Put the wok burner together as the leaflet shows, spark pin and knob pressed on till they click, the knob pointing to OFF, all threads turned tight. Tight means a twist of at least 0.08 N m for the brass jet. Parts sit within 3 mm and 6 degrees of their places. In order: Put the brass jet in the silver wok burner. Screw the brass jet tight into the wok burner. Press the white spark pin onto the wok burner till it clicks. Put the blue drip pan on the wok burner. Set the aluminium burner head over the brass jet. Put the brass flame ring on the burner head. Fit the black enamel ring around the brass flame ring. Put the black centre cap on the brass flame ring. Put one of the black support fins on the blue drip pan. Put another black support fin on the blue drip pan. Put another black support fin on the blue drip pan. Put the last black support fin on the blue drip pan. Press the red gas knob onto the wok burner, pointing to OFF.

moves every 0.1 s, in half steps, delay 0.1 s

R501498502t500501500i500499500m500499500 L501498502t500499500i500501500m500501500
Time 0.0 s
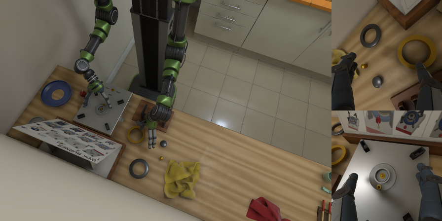C567 R412774376497574433400503508126t500425646i512574647m488574647e426715494 L486774329478583449457539581126t500575645i512426647m488426647e523713427

R498496501503486501500t500509500i500491500m500491500 L514484501499494503500t500491500i500509500m500509500
R498490501505466501500t500512500i500488500m500488500 L536462502500484507500t500488500i500512500m500512500
R497484499508446502500t500511500i500489500m500489500 L560438503500472512500t500489500i500511500m500511500
R497480499510436501500t500510499i500490499m500490499 L582424509500462516500t500489500i500511500m500511500
R495478499511430503500t500511500i500489500m500489500 L595418515501458518500t500489500i500511500m500511500
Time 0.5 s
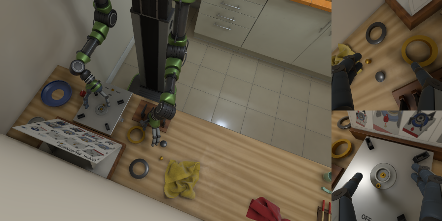C567 R412772375508576435401502490107t500437646i512561647m488561647e425715489 L491768329480582447448537577108t500563646i512438647m488438647e524714430

R495478499512428504500t500511500i500489500m500489500 L604418521500456519500t500489500i500511500m500511500
R496476500508428509500t500512500i500488500m500488500 L608420528497454518500t500489500i500511500m500511500
R497474499503430517500t500511500i500489500m500489500 L611426533497454518500t500489500i500511500m500511500
R498472501492436526500t500511500i500489500m500489500 L612428538494454518500t500489500i500511500m500511500
R501472502479442536500t500511500i500488500m500488500 L612432542492454519500t500489500i500511500m500511500
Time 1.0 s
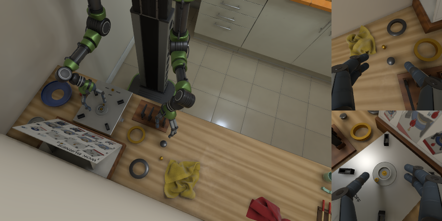C567 R412768375532580449416498445075t500454646i512545647m488545647e417714473 L512753333486580441423529557076t500547646i512454647m488454647e527715440

R504474502471446541500t500512500i500488500m500488500 L612436547491454517500t500489500i500511500m500511500
R504476502466448544500t500512500i500488500m500488500 L613438551491454517500t500494499i500505499m500505499
R501478502469448545500t500505499i500496499m500496499 L612442554490454515500t500480495i500516497m500516497
R501480502471446545500t500519495i500485497m500485497 L611444557489454516500t500495499i500504499m500504499
R500482500476444545500t500505499i500496499m500496499 L611448559488454514500t500482496i500514498m500514498
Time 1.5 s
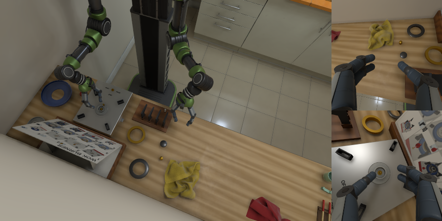C567 R412763375529578445447465423046t500468645i512531646m488531646e418714472 L535740342497575434407521529042t500529644i512470645m488470645e525715451

R500484500478440546500t500518495i500486497m500486497 L612450561488454514500t500507502i500496501m500496501
R500484500483440545500t500494502i500503501m500503501 L609452565487454513500
R501484502485438544500 L609454568486454511500
R502484499489438544500 L607456573485454509500i500496501m500496501
R502484499491436543500 L605458577485454509500
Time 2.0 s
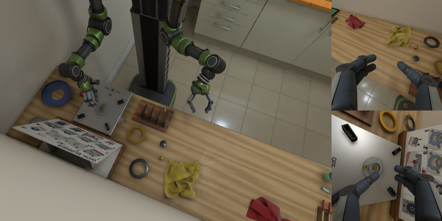C567 R412761375528579446494445417035t500474645i512526646m488526646e419715473 L557731354511569429401513497047t500533645i512468646m488468646e518714459

R502484499495436543500 L602460583484454508500t500501500
R502484499500436542500 L597464587482454509500
R502484499504436542500 L586468593483454506500
R502484499506434541500 L577472596483456506500
R502484499510434540500 L559478593485462502500
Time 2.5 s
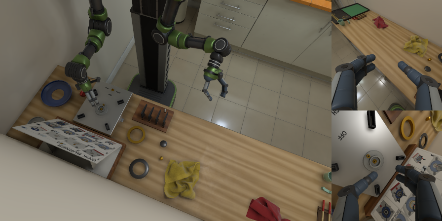C567 R412758374526586456545449427039t500471645i512527646m488527646e420714470 L576723370529562427406504466050t500534645i512467647m488467647e507712459

R501482497514436538500 L540484586487466501500
R502482496518436538500 L520492565491476501500
R502482496523438538500 L508496540
R504480495527438537500 L502498520
R505480497531438535500
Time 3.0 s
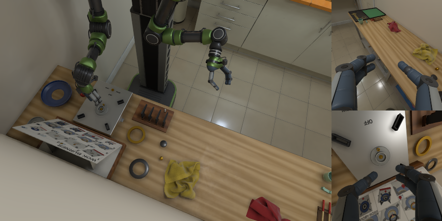C567 R412755374517596476583473452039t500471645i512527646m488527646e421713464 L583721384541557429414500450050t500534645i512467647m488467647e496710456

R507476496533438531500
R506476494538440528500
R505478492541440522500
R504482488545442513500
R504492488536440506500
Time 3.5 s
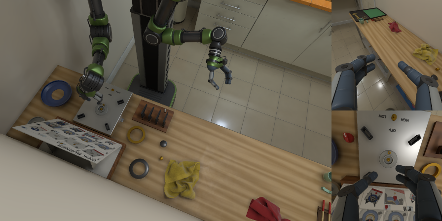C567 R413751373502600505599499488039t500471645i512527646m488527646e424711454 L583721384542557430414500449050t500534645i512467647m488467647e495709456

R504502491521434504500
R504512495503428501500
R503516501493424497500
R502518503488424496500 L500498504
R501518502488424496500
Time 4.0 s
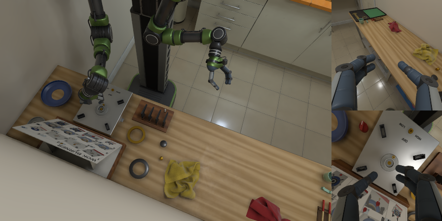C567 R414752371495599514594500534039t500471645i512527646m488527646e425710453 L583721384542558430414500449050t500534645i512467647m488467647e495709456

R500518500489424493500
R500518500489424493500
R500520500489424490500
R500520500489426490500
R501518502492430491500
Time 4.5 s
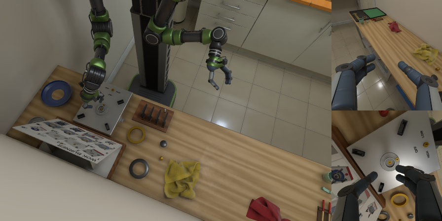C567 R414756371495600505565500576039t500471645i512527646m488527646e423714466 L583721384542558430414500449050t500534645i512467647m488467647e495709456

R498514501492436491500
R498510501495452491500
R498506501497470495500
hold
hold
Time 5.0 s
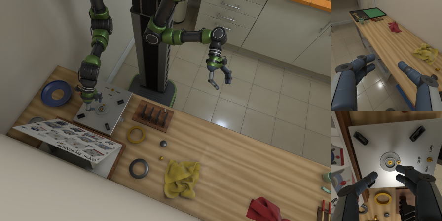C567 R414759371500600500534500594039t500471645i512527646m488527646e422715473 L583721384542557430414500449050t500534645i512467647m488467647e495709456

hold
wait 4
R500498504 L500498504
L501498506
hold
hold
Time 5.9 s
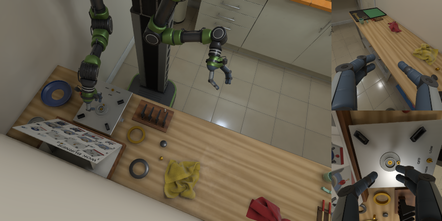C567 R414759371500600500533500594039t500471645i512527646m488527646e422715473 L583721384542557430414500449050t500534645i512467647m488467647e495709456

hold
hold
B500502500
B500509500
B499518500
B499528500
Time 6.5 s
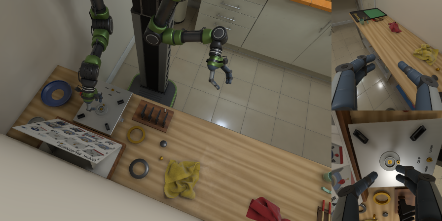C567 R415759370500600500533500594039t500471645i512527646m488527646e423715473 L584720384542557430414501449050t500534645i512467647m488467647e496709455

R512498500 B498536501
B498544501
B498550501
B498556500
B498560500
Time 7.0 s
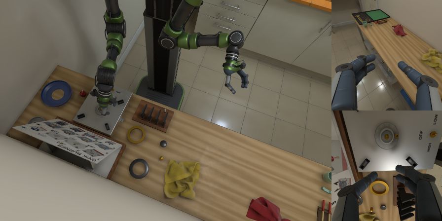C567 R437759364500600500533500594039t500471645i512527646m488527646e442715467 L607720378542557430414500449050t500534645i512467647m488467647e516709449

B498564500
B498566501
B497567501
B497566501
B497564501
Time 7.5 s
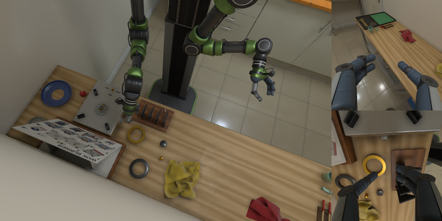C567 R470759353500600500533500595039t500471645i512527646m488527646e475715457 L640721368542558430414500449050t500534645i512467647m488467647e547709440

B498561501
B498557500
B498552500
B498545500
B499537501
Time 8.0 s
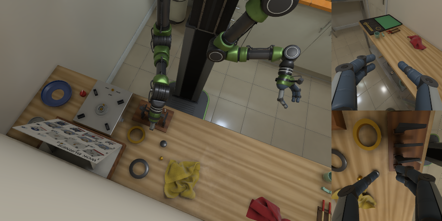C567 R500759344500600500532500595039t500471645i512527646m488527646e505715448 L669721359542558430414500449050t500534645i512467647m488467647e578709430

B499529500
B499521500
B499512500
hold
hold
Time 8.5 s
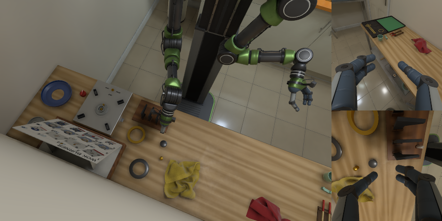C567 R511759341500600500532500595039t500471645i512527646m488527646e518715444 L681721356542558430414500449050t500534645i512467647m488467647e591709426

hold
hold
hold
hold
R500508472
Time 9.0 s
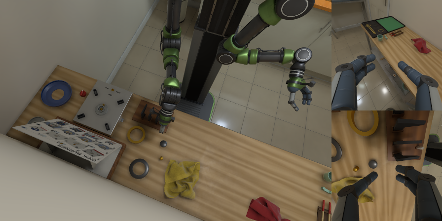C567 R511759341500600500532500595039t500471645i512527646m488527646e518715443 L680720356542557430414500449050t500534645i512467647m488467647e591709426

R495520440
R489534404
R489546383
R488556374
R491562375
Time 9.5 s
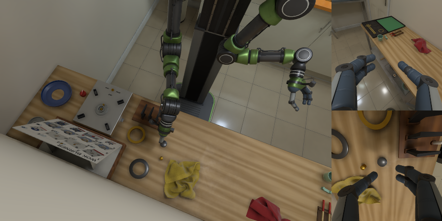C567 R510765327500600501532500595039t500471645i512527646m488527646e518713432 L680720356542557430414500449050t500534645i512467647m488467647e591709426

R491564382498502501500
R492564396
R492558416
R494550439
R495534461
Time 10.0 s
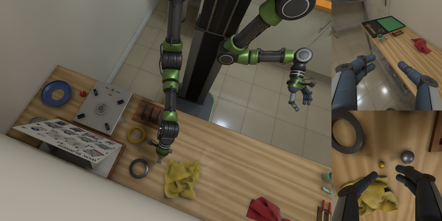C567 R508778305500600501533499594039t500471645i512527646m488527646e517703407 L680721356542558430414500449050t500534645i512467647m488467647e591709426

R498522478
R498510489
hold
hold
hold
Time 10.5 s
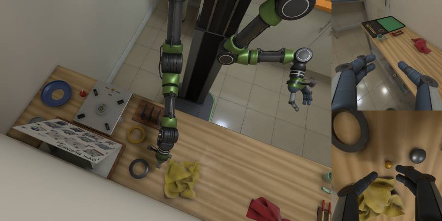C567 R508782301500600500533500594039t500471645i512527646m488527646e517698399 L680721356542557430414500449050t500534645i512467647m488467647e591709426

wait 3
R499498503
hold
hold
R496520505
R493540509
R493550509
R495546508
R497534507
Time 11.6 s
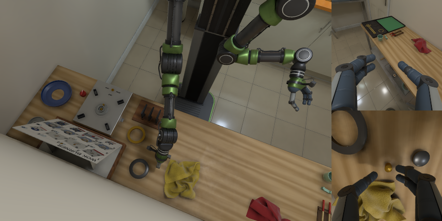C567 R507786301500600500533500594039t500471645i512527646m488527646e516696397 L680721356542557430414500449050t500534645i512467647m488467647e591709426

R499520503
R499510503
R499504503
hold
hold
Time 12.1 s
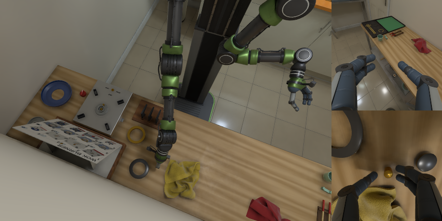C567 R506791302500600500533500594039t500471645i512527646m488527646e516694394 L680721356542557430414500449050t500534645i512467647m488467647e591709426

hold
Rt500504500i500497500m500497500
Ri500496500m500496500
Rt500504500
Rt500504500i500496500m500496500
Rt500504500i500496500m500496500
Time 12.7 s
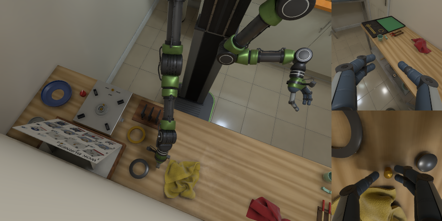C567 R506791302500600500533500594032t500475645i512524646m488524646e516694394 L680721356542557430414500449050t500534645i512467647m488467647e591709426

Rt500504500
Rt500504500i500496500m500496500
Rt500504500i500496500m500496500
Rt500504500
Rt500504500i500496500m500496500
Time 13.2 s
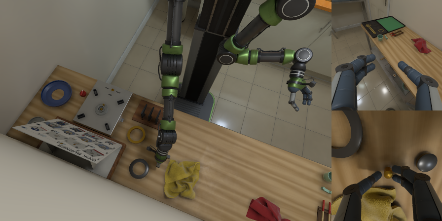C567 R506791302500600500533500594021t500481645i512519646m488519646e516694394 L680721356542557430414500449050t500534645i512467647m488467647e591709426

Rt500504500i500496500m500496500
Rt500504500
Rt500504500i500496500m500496500
Rt500499500i500496500m500501500
hold
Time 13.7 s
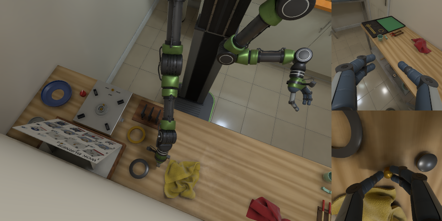C567 R506791302500600500533500594013t500485646i512514646m488515647e516694394 L680721356542557430414500449050t500534645i512467647m488467647e591709426

Rt500504498i500499499m500497499
Rt500512496i500495498m500492498
Ri500496498
R499492503t500511496i500494497m500492497
R492470510500502500500i500492497m500490496
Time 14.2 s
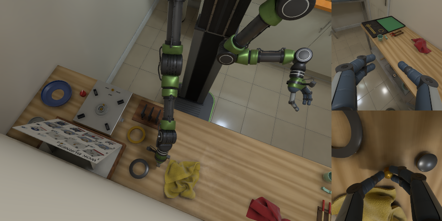C567 R506791301500600500533500594010t500487645i512514646m488516647e516694394 L680721356542557430414500449050t500534645i512467647m488467647e591709426

R479444519500506500500t500510496m500489496
R452426540500512500500
R429422561499518498500t500511496
R409426577499524498500t500512495i500490497m500488496
R398432584498526501500t500514494i500489496m500486495
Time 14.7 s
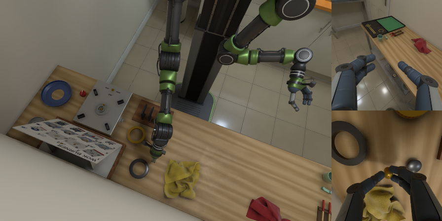C567 R499780307500600500540500592010t500487645i512513646m488515646e514702405 L680721356542558430414500449050t500534645i512467647m488467647e591709426

R393440587498526501500
R390446589499528503500
R388454590501528502500
R389458591501528502500
R387464592500526500500
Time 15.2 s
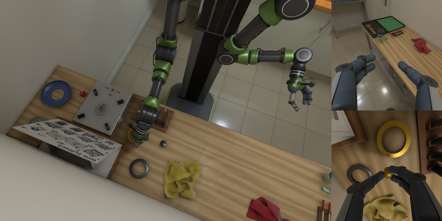C567 R477769324499600499556501583009t500488644i512513646m488515646e511709422 L680720356542557430414500449050t500534645i512467647m488467647e591709426

R387468592498526501500
R386474593499526503500
R385476592499528503500
R386482593501528502500
R384484594501528502500
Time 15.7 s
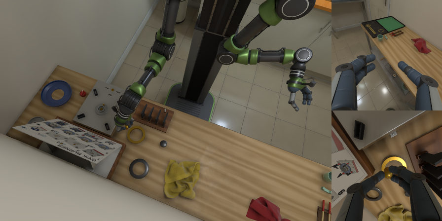C567 R455764342499600498570502571009t500488644i512513646m488515646e508712432 L680720356542557430414500449050t500534645i512467647m488467647e591709426

R384490594501526502500
R384494594499526503500
R384498594499526503500
R386504593499526503500
R391512590499526503500
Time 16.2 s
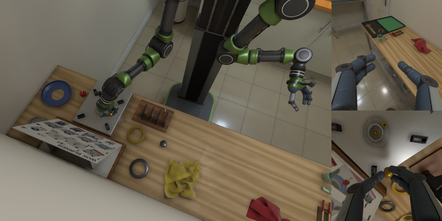C567 R432763360498600498582503557009t500488644i512513646m488515646e504712436 L680720356542557430414500449050t500534645i512467647m488467647e591709426

R402520582499524503500
R427530562501518502500
R455534538501512502500
R479532519
R492522510
